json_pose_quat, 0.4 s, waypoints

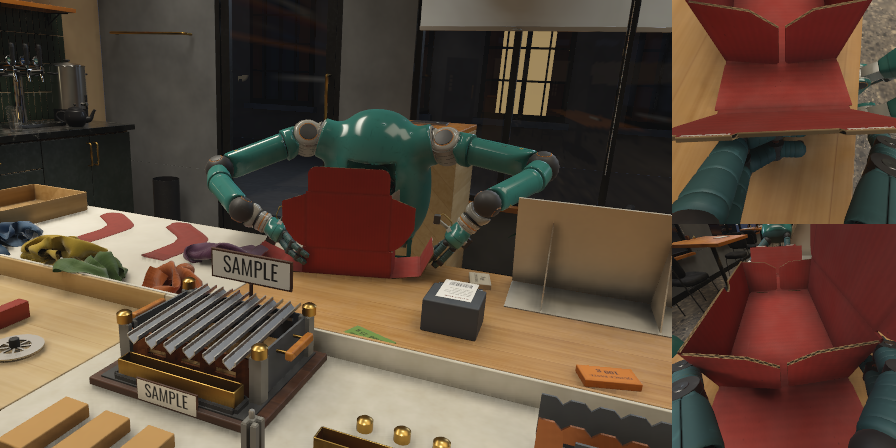R 485 -115 44, -2 90 -43, 100 2 0, 126, tips 0 -89 136, 12 89 137, -12 86 139. L 465 214 25, -2 -60 -80, -100 3 0, 65, tips 0 96 132, 12 14 124, -12 14 125. Base. Camera 1936 220 530, -95 -18 -26, -19 98 4
{"right": {"position": [0.485, -0.115, 0.044], "rotation": [0.383, -0.591, -0.604, -0.374], "gripper": 0.126, "thumb": [0.000, -0.089, 0.136], "index": [0.012, 0.089, 0.137], "middle": [-0.012, 0.086, 0.139]}, "left": {"position": [0.465, 0.214, 0.025], "rotation": [0.225, 0.663, -0.680, 0.218], "gripper": 0.065, "thumb": [0.000, 0.096, 0.132], "index": [0.012, 0.014, 0.124], "middle": [-0.012, 0.014, 0.125]}, "base": [0.000, 0.000, 0.000]}

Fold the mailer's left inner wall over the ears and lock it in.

{"right": {"position": [0.485, -0.114, 0.044], "rotation": [0.383, -0.591, -0.603, -0.374], "thumb": [0.000, -0.080, 0.141], "index": [0.012, 0.086, 0.138], "middle": [-0.012, 0.076, 0.144]}, "left": {"position": [0.465, 0.202, 0.047], "rotation": [0.205, 0.600, -0.736, 0.237], "gripper": 0.064, "index": [0.012, 0.015, 0.125]}}
